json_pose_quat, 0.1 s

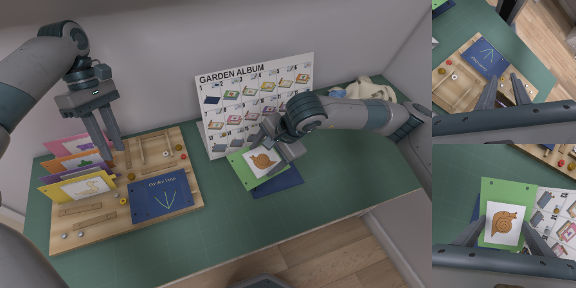R 540 -90 900, 17 13 -98, 96 20 19, 89. L 618 316 1028, -48 -3 -88, -71 60 37, 34. Base. Camera 232 176 1522, 54 -19 -82, -32 -95 1
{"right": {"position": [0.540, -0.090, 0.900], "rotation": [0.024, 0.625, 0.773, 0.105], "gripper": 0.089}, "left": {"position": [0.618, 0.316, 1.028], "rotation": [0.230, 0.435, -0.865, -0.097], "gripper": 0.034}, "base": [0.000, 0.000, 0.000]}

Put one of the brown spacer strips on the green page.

{"right": {"position": [0.527, -0.149, 0.881], "rotation": [0.004, 0.696, 0.718, 0.017], "gripper": 0.070}, "left": {"position": [0.632, 0.321, 1.021], "rotation": [0.149, 0.277, -0.947, -0.065]}}
